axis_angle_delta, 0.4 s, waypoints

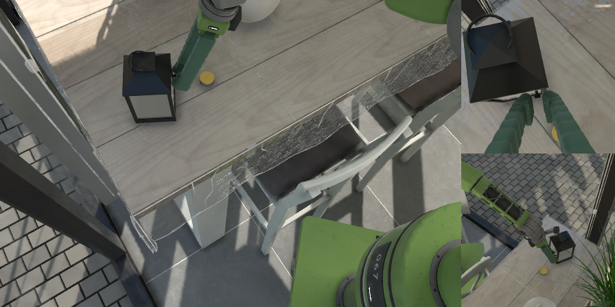R 712 -312 77, 33 8 -94, 23 -97 0, 16. Camera 527 153 794, 5 -39 -92, -98 -22 4

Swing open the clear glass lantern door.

position: 0.1 0.0 0.0; rotation: -0.31 -0.94 0.17 0.1; gripper: 0.7
